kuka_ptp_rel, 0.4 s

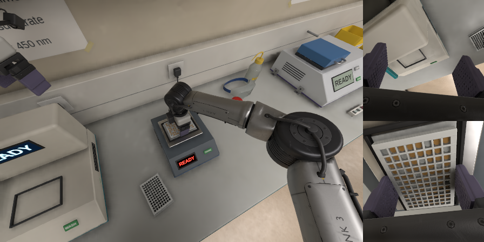R joints 93 -2 -103 73 -84 78 -57, 529 111 104, 0 0 -100, -75 -66 0, 81. L joints 0 117 16 108 120 -96 23, 378 463 380, 0 0 -100, 0 -100 0, 94. Torso joints 353. Base. Camera 228 19 609, 53 15 -84, 27 -96 0

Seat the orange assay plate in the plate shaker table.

R: PTP_REL {A1 -0.06, A2 -0.02, A3 -0.05, A4 -0.02, A5 -0.03, A6 -0.06, A7 0.50}
R: GRIP(93.9)
